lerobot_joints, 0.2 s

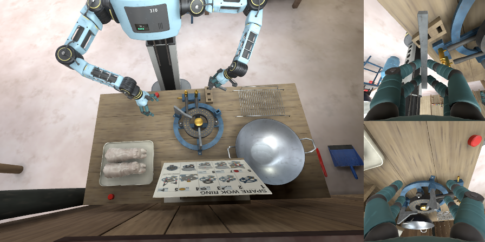R joints 75 37 -96 105 77 -59 -96, 448 -39 931, 9 33 -94, -97 26 0, 84, tips 18 -50 131, 19 50 131, -19 50 131, -19 -49 131. L joints 20 92 -48 111 -70 73 -24, 292 347 929, -29 -40 -87, 81 -58 0, 4, tips 19 10 129, 19 -11 131, -19 -10 130, -19 11 130. Torso joints 782. Base. Camera 887 175 1831, -35 -4 -93, 3 100 -5
{"right_j1.pos": 75.3, "right_j2.pos": 37.5, "right_j3.pos": -96.2, "right_j4.pos": 104.6, "right_j5.pos": 76.7, "right_j6.pos": -58.6, "right_j7.pos": -96.5, "right_grip.pos": 75, "right_thumb_x.pos": 18.5, "right_thumb_y.pos": -49.8, "right_thumb_z.pos": 131.2, "right_index_x.pos": 18.6, "right_index_y.pos": 50.1, "right_index_z.pos": 131.1, "right_middle_x.pos": -18.6, "right_middle_y.pos": 49.9, "right_middle_z.pos": 131.2, "right_ring_x.pos": -18.6, "right_ring_y.pos": -49.3, "right_ring_z.pos": 131.4, "left_j1.pos": 19.9, "left_j2.pos": 91.5, "left_j3.pos": -48.1, "left_j4.pos": 111.2, "left_j5.pos": -69.8, "left_j6.pos": 72.9, "left_j7.pos": -24.5, "left_grip.pos": 4, "left_thumb_x.pos": 18.5, "left_thumb_y.pos": 9.7, "left_thumb_z.pos": 129.4, "left_index_x.pos": 18.6, "left_index_y.pos": -10.6, "left_index_z.pos": 130.6, "left_middle_x.pos": -18.6, "left_middle_y.pos": -9.9, "left_middle_z.pos": 130.1, "left_ring_x.pos": -18.6, "left_ring_y.pos": 10.6, "left_ring_z.pos": 129.7, "t1.pos": 781.6, "forward.pos": 0.0, "left.pos": 0.0, "turn_left.pos": 0.0}

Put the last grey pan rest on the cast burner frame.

{"right_j1.pos": 75.3, "right_j2.pos": 37.6, "right_j3.pos": -96.2, "right_j4.pos": 104.8, "right_j5.pos": 76.7, "right_j6.pos": -58.6, "right_j7.pos": -96.5, "right_grip.pos": 75, "right_thumb_x.pos": 18.4, "right_thumb_y.pos": -50.0, "right_thumb_z.pos": 131.2, "right_index_x.pos": 18.6, "right_index_y.pos": 50.4, "right_index_z.pos": 131.1, "right_middle_x.pos": -18.6, "right_middle_y.pos": 50.3, "right_middle_z.pos": 131.2, "right_ring_x.pos": -18.6, "right_ring_y.pos": -49.6, "right_ring_z.pos": 131.4, "left_j1.pos": 32.3, "left_j2.pos": 74.3, "left_j3.pos": -47.0, "left_j4.pos": 102.6, "left_j5.pos": -83.2, "left_j6.pos": 98.0, "left_j7.pos": -38.0, "left_grip.pos": 0, "left_thumb_x.pos": 18.5, "left_thumb_y.pos": -27.3, "left_thumb_z.pos": 98.9, "left_index_x.pos": 18.6, "left_index_y.pos": 38.3, "left_index_z.pos": 75.6, "left_middle_x.pos": -18.6, "left_middle_y.pos": 38.2, "left_middle_z.pos": 77.5, "left_ring_x.pos": -18.6, "left_ring_y.pos": -36.2, "left_ring_z.pos": 78.8, "t1.pos": 781.3, "forward.pos": 0.1, "left.pos": 0.1, "turn_left.pos": 0.0}
